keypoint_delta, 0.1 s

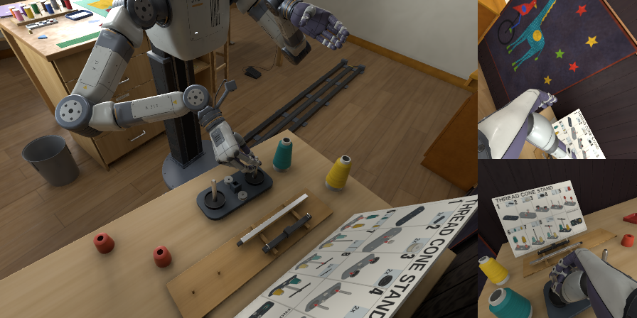R 54 517 483, 74 67 -2, -2 -1 -100, 2, tips 12 38 123, 25 55 126, 5 56 125, -10 43 56, -22 42 51. L 226 253 709, -4 2 -100, -97 -22 4, 96, tips 15 12 123, 21 -106 124, 4 -106 125, -13 -107 122, -28 -104 102. Base. Camera 601, 2 73 69, 100 -2 0

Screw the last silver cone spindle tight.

R501501515500500463494500472t510539478i494478489m500480489r500500500l501499501 L499500499 B500500500
